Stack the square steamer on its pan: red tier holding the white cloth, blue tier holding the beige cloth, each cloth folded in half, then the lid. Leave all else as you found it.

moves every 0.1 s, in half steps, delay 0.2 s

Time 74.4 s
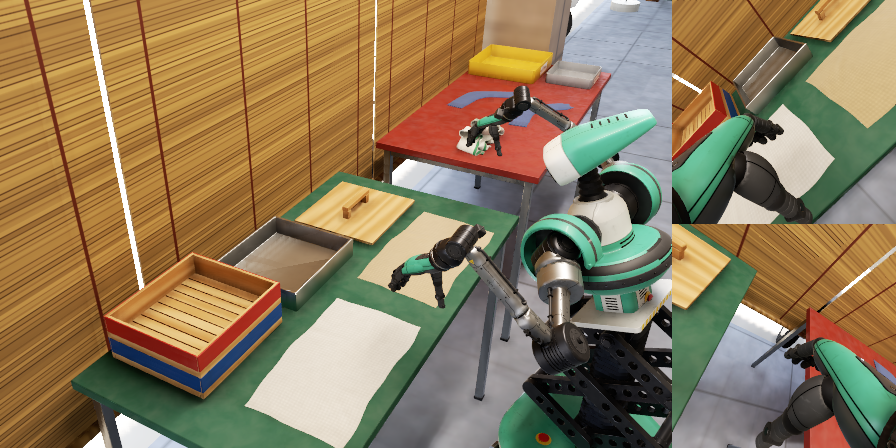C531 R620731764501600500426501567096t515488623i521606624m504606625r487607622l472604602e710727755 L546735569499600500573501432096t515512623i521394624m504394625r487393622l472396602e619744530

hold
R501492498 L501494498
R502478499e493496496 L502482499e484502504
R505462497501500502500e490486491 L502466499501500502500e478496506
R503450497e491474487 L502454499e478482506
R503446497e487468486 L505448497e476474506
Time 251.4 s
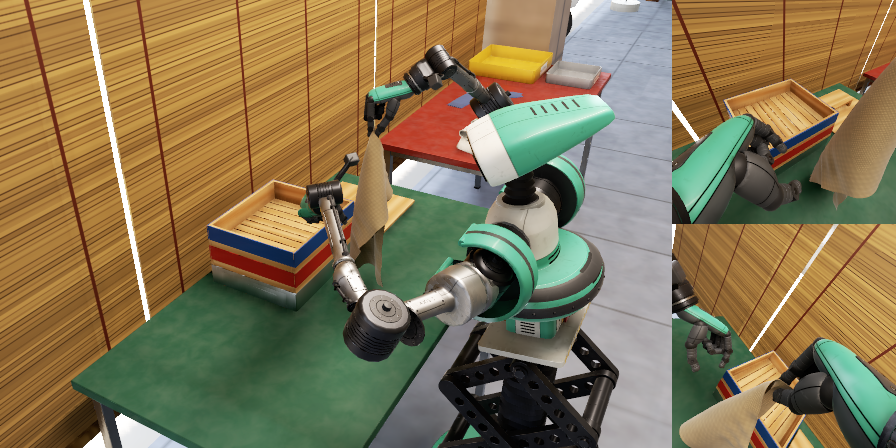C531 R519654618475596489404474493000t514540625i517553626m507545563r490543556l478542551e602661679 L494693589543581541567502426025t515481624i515425625m506456574r490460566l478461560e513679473

R507492491500472500500e498506501 L497500512498510499500
R507492491500470500500 L495502511498512501500
R507492491500470500500 L497502512499512502500
R505492491500472500500 L497502512500512500500
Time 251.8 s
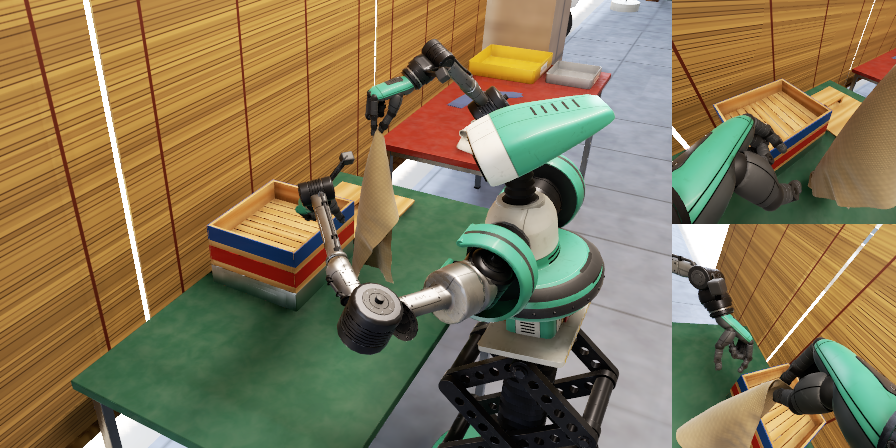C531 R520652616477596485407474475000t514540625i517553626m507545563r490543556l478542551e601664679 L494693591545581537562501421025t515481624i515425625m506456574r490460566l478461560e510678477

R505492491500472500500 L497502512498512501500
R507492491500470500500 L497502512498512501500
R507492491501470498500 L497500512498512501500
R507492491501472498500 L497500512498510499500
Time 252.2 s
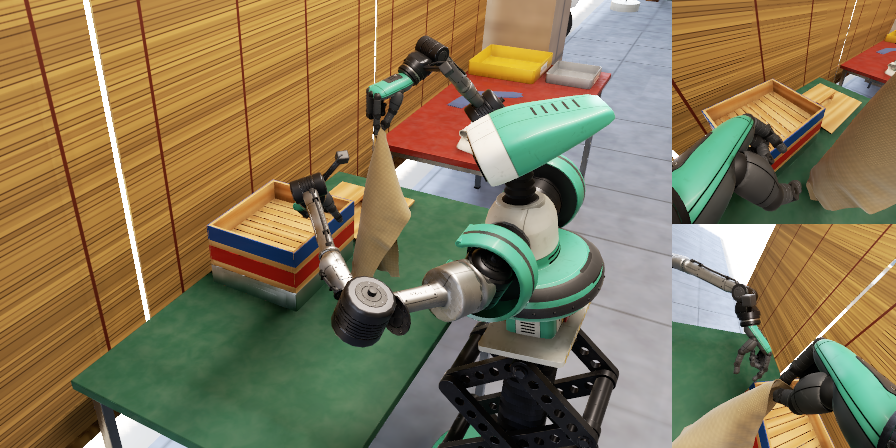C531 R522650614481596481414474455000t514540625i517552626m507545563r490543556l478542551e597666679 L493693594548582532554501416025t515481624i515425625m506456574r490460566l478461560e507677481

R505490491500472500500 L497502512500510500500
R505494491500472500500 L499504512499512502500
R505496491500472500500 L501502513499512502500
R504502493500474500500 L504504516499510502500
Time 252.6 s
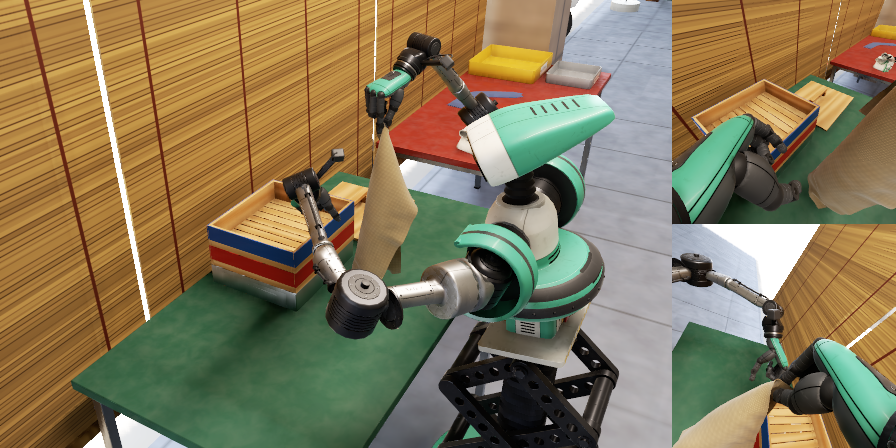C531 R523649612486596477426475438000t513540625i517552626m507545563r490543556l478542551e593667677 L492694596550582527547500412025t515481624i515425625m506456574r490460566l478461560e505677485

R504506493498476499500e485506494 L506506514498510501500
R504510493498476499500 L510506515498510499500
R506512493500478500500 L510506515500508500500
R504514493501480498500 L512506516499508502500
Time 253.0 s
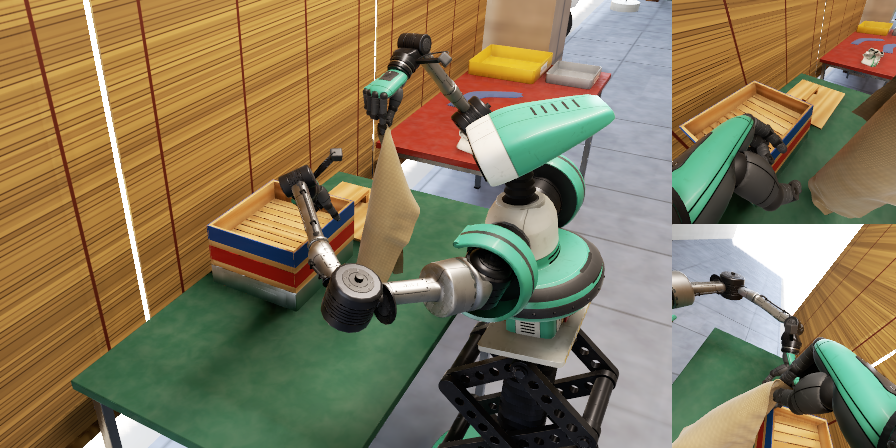C531 R524649610491596474439474425000t513540625i517552626m507545563r490543556l478542551e589669676 L493695599551583521539500408025t515481624i515425625m506456574r490460566l478461560e503677489

R503512490501478498500 L513506514499508502500
R502514492500478500500 L513506514499508502500
R504514493500478500500 L512506516502508501500
R504514493500480500500 L514506516502510501500
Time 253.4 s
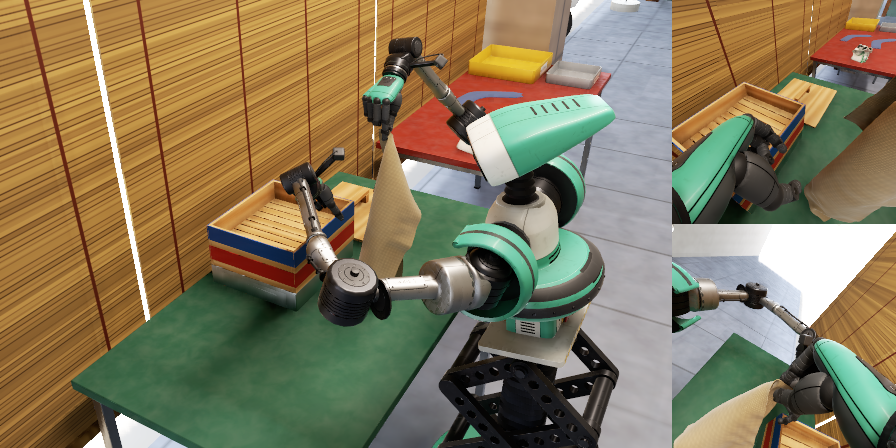C531 R525653608496596473454474415000t513540625i517552626m507545563r490543556l478542551e585672674 L496697603552584517533500405025t515481624i515425625m506456574r490460566l478461560e501677493

R504514493500480500500 L514508516499510502500e496492515
R504514493500478500500 L513508514499508502500
R504514493500478500500 L513506514499508502500
R503514490500480500500 L514508516500508500500
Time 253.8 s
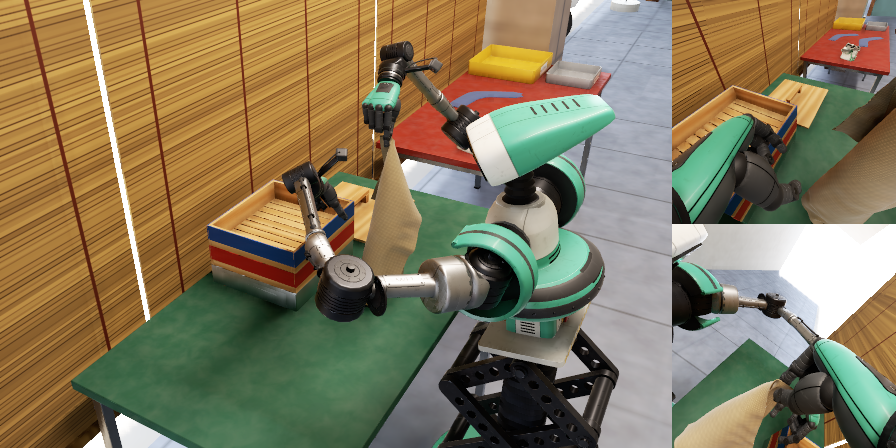C531 R526656607500596473467475409000t513540625i517552626m507545563r490543556l478542551e582675673 L498698606552584514527500404025t515481624i515425625m506456574r490460566l478461560e500676496

R502514492500480500500 L512506516500508500500
R504512495500482500500 L511506513500508500500
R504510495500484500500 L509504511499506502500
R504508495500488500500 L508504508499504502500
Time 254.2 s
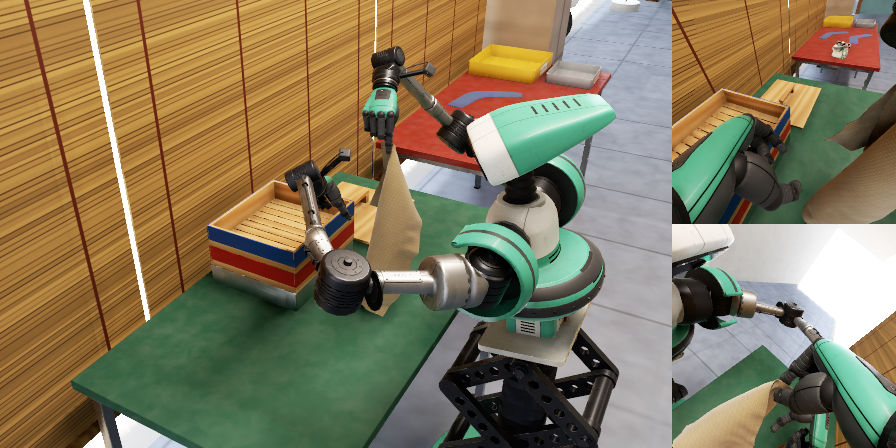C531 R527659606504596473481474405000t513540625i517552626m507545563r490543556l478542551e578677670 L501700609552584511521500402025t515481624i515425625m506456574r490460566l478461560e499677500

R504506495502490499500 L507502506500504500500
hold
R500500500500498500500
hold
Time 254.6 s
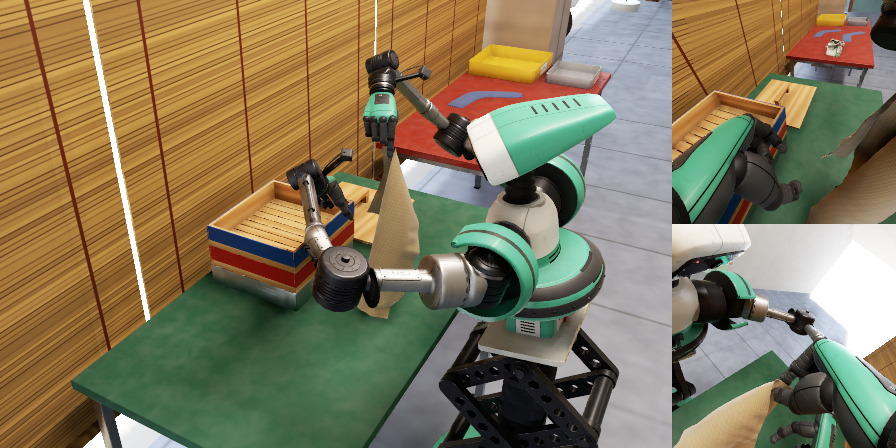C531 R528661605506596474489475404000t513540625i517552626m507545563r490543556l478542551e577678669 L503701611552585509517500401025t515481624i515425625m506456574r490460566l478461560e498677502

hold
hold
hold
hold
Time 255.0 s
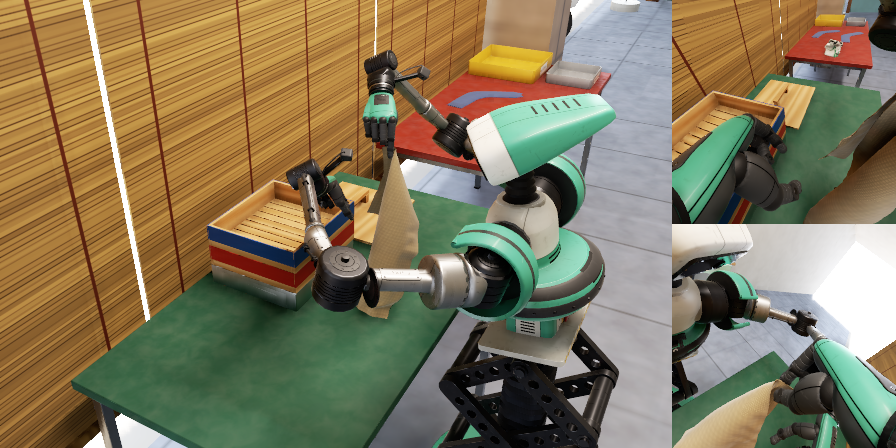C531 R527661605506596474490475404000t513540625i517552626m507545563r490543556l478542551e577678669 L503701611552585509517500401025t515481624i515425625m506456574r490460566l478461560e498677502

hold
hold
hold
hold
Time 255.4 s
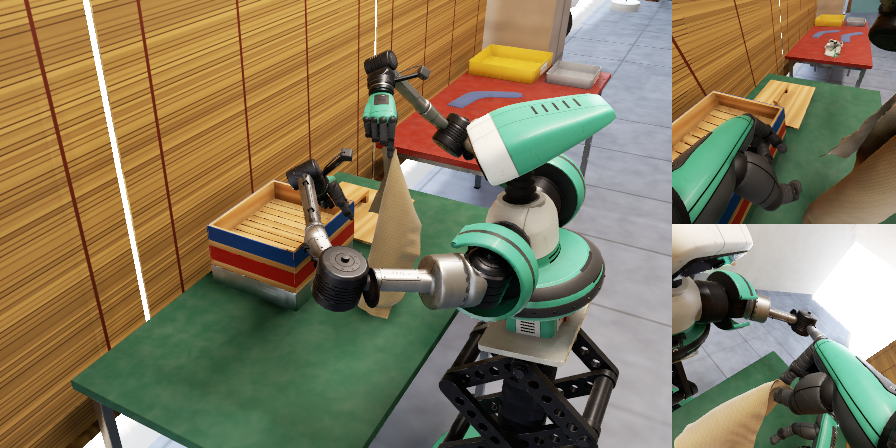C531 R527661605506596474490475404000t513540625i517552626m507545563r490543556l478542551e577678669 L503701611552585509517500401025t515481624i515425625m506456574r490460566l478461560e498677502

hold
hold
L508500502501504496500
L513498506500508492500
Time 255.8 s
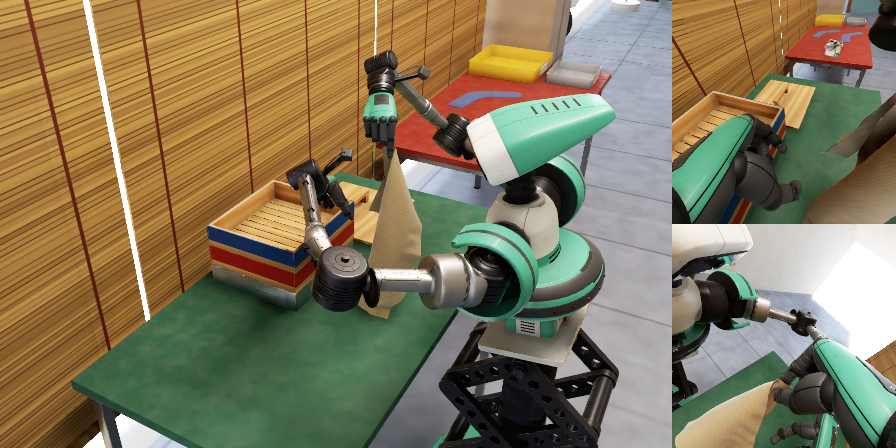C531 R527661605506596474490475404000t513540625i517552626m507545563r490543556l478542551e577678669 L503701611552585509517500401025t515481624i515425625m506456574r490460566l478461560e498677502

L516498509501510490500
L516498509501510490500
L519500507501512488500
L519500507501512488500
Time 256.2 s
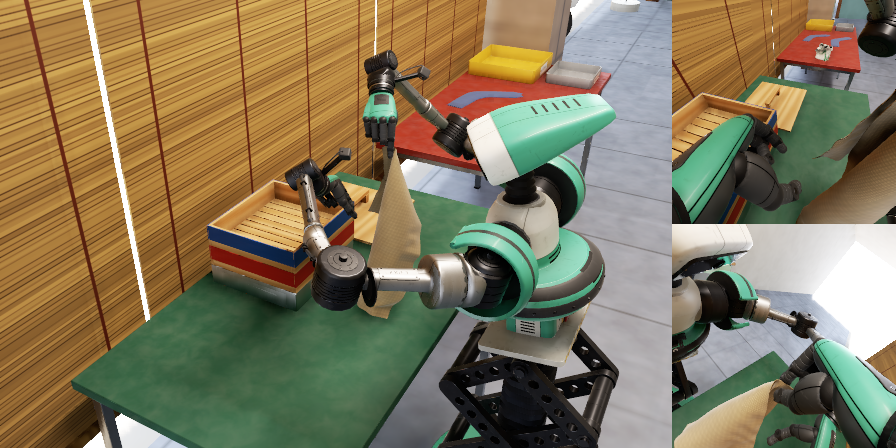C531 R527661605506596474490475404000t513540625i517552626m507545563r490543556l478542551e577678669 L506700612559581506510499401025t515481624i515425625m506456574r490460566l478461560e497678505

L521500508501510488500
L523500506501510490500
L526498503501508490500
L529498500500506492500
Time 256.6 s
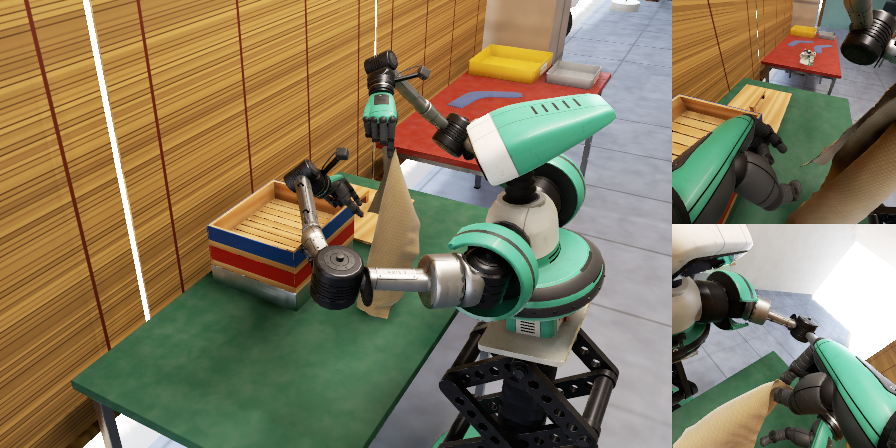C531 R527661605506596474490475404000t513540625i517552626m507545563r490543556l478542551e577678669 L511700614565576501502500400025t515481624i515425625m506456574r490460566l478461560e497681509

L530500498500506494500e501496498
Re505496504 L530498496499504496500e501494498
L528498497501502496500
L523498498501502496500
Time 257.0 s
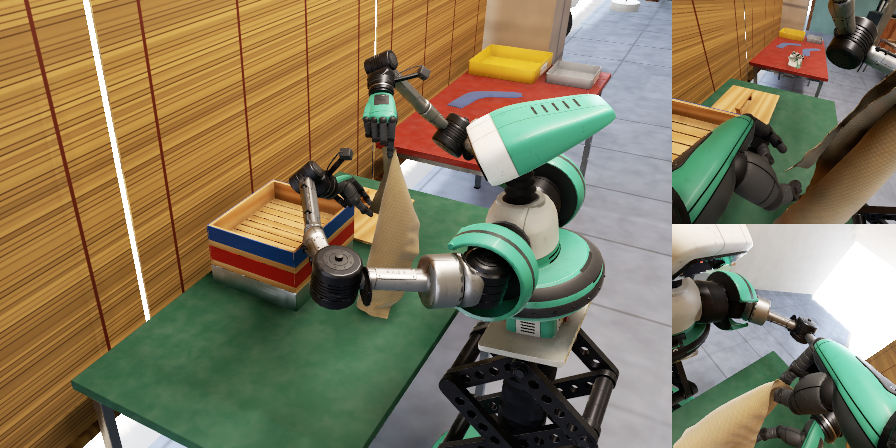C531 R527661605506596474490475404000t513540625i517552626m507545563r490543556l478542551e577677669 L517700613569572498498499400025t515481624i515425625m506456574r490460566l478461560e496681509

L513500497
L504500499
hold
hold
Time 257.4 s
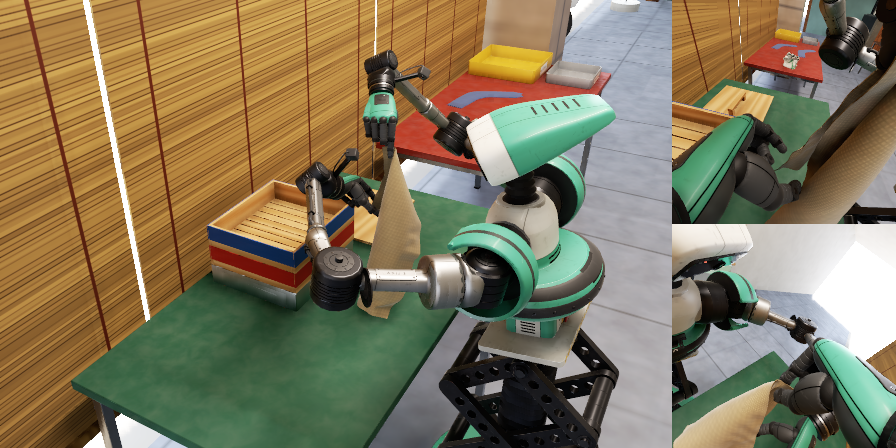C531 R527661605506596474490475404000t513540625i517552626m507545563r490543556l478542551e577677669 L520700613570571498497500400025t515481624i515425625m506456574r490460566l478461560e496681508

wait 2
Lt500496500i500505500
hold
Lt500496500i500505500
Lt500496500i500505500
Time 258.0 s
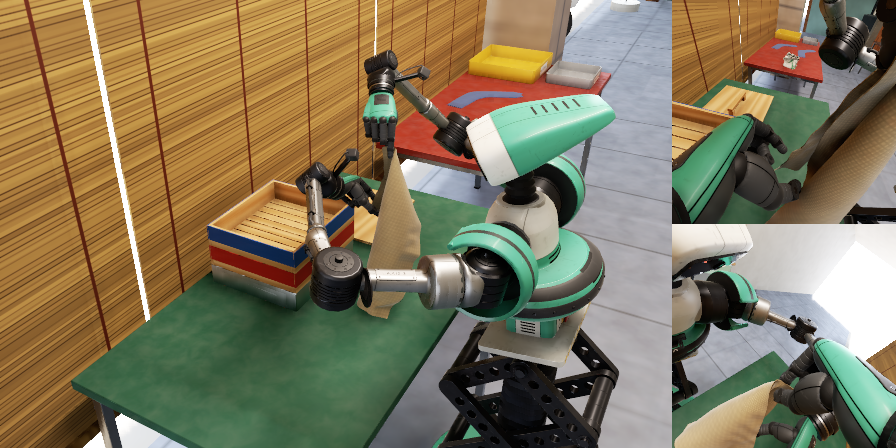C531 R527661605506596474490475404000t513540625i517552626m507545563r490543556l478542551e577677669 L520700613570571498497500400021t515478624i515429625m506456574r490460566l478461560e496681508

Li500505500
Lt500497500i500505500
Lt500496500i500505500
Li500505500
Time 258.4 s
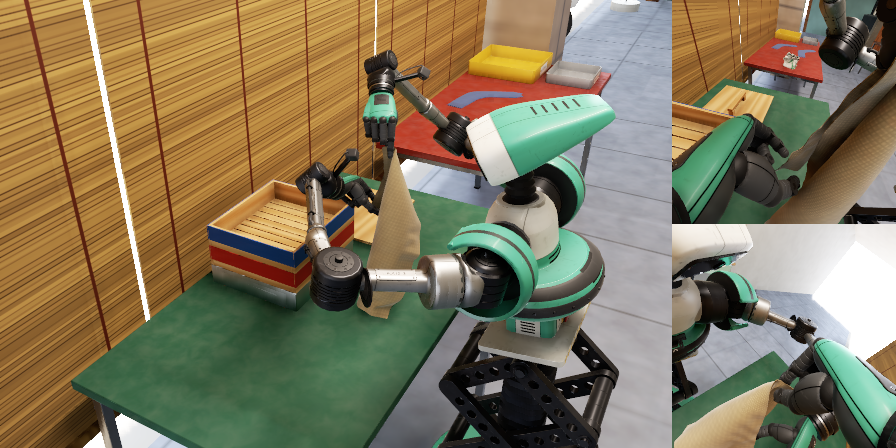C531 R527661605506596474490475404000t513540625i517552626m507545563r490543556l478542551e577677669 L520700613570571498497500400014t515474624i515435626m506456574r490460566l478461560e496681508

Lt500496500i501506500
Lt500496500i501506500
Lt500496500i501506500
Lt499496500i500506500
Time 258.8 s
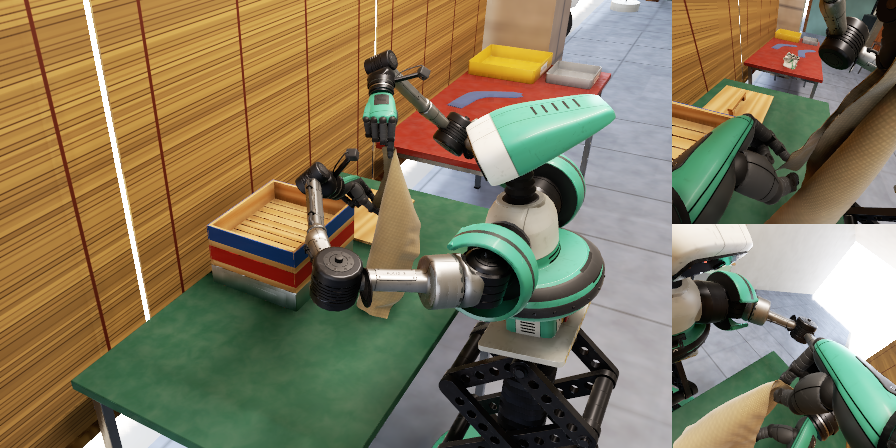C531 R527661605506596474490475404000t513540625i517552626m507545563r490543556l478542551e577677669 L520700613570571498497500400007t515470624i516441626m506456574r490460566l478461560e496681508

Lt499496500i500506500
Lt500496500i501505499
Lt500496500
Lt500496500i500504499
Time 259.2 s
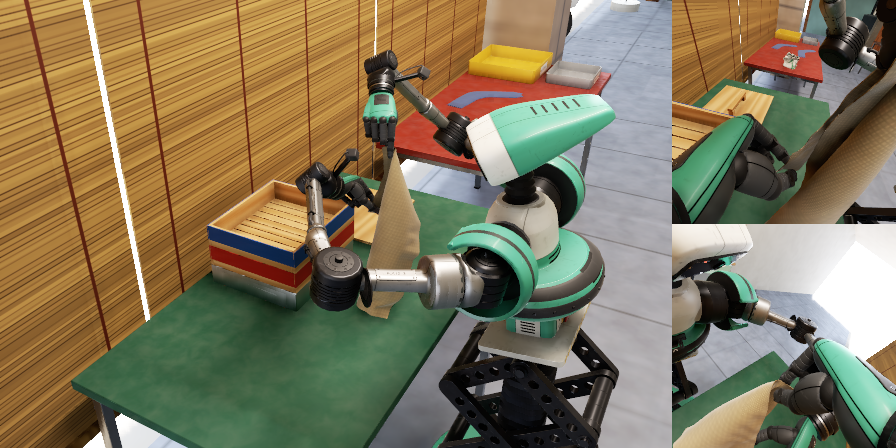C531 R527661605506596474490475404000t513540625i517552626m507545563r490543556l478542551e577677669 L520700613570571498497500400000t515465624i517448626m506456574r490460566l478461560e496681508

Lt500495500
Lt500495500i500504499
Lt501493500
Lt501492500
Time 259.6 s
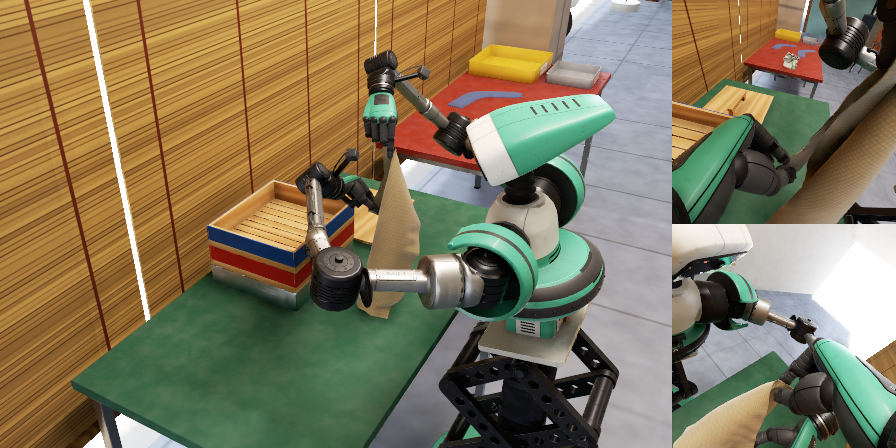C531 R527661605506596474490475404000t513540625i517552626m507545563r490543556l478542551e577677669 L520700613570571498497500400000t514463625i517449626m506456574r490460566l478461560e496681508

Lt501492497i501506498
Lt502486495i502512496m500500498r500499498l501500498
Lt502481492i503518493m500500497r500500497
Li503517493m500500497r500500497l501499497
